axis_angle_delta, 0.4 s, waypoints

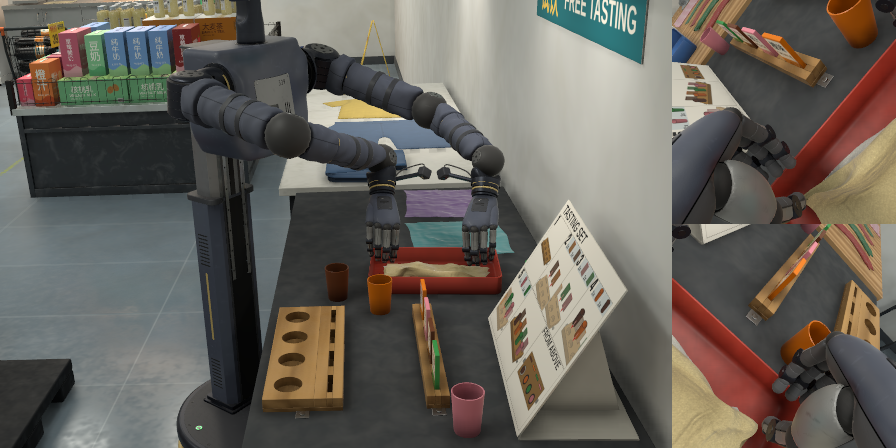R 492 -44 81, -4 -3 -100, 66 -75 0, 23, tips 15 28 125, 21 65 125, 4 66 125, -12 67 121, -27 68 110. L 659 52 80, 5 2 -100, -30 95 0, 23, tips 15 -28 125, 21 -66 125, 4 -66 125, -13 -66 121, -27 -68 110. Base. Camera 1495 -1416 785, -61 72 -35, 77 63 -4

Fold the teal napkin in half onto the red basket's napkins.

right position: -1.2 1.7 4.6; rotation: 0.03 0.07 1.00 2.7; gripper: 2.3; thumb: 0.0 0.0 0.0; index: 0.0 0.0 0.0; middle: 0.0 0.0 0.0; ring: -0.1 -0.1 0.1; little: 0.0 0.0 0.0
left position: -1.7 2.5 4.6; rotation: 0.00 -0.05 1.00 2.8; thumb: 0.0 0.1 0.0; index: 0.0 0.0 0.0; middle: 0.0 0.1 0.0; ring: 0.0 0.0 0.0; little: 0.0 0.0 0.0
base: 0.0 0.0 0.0
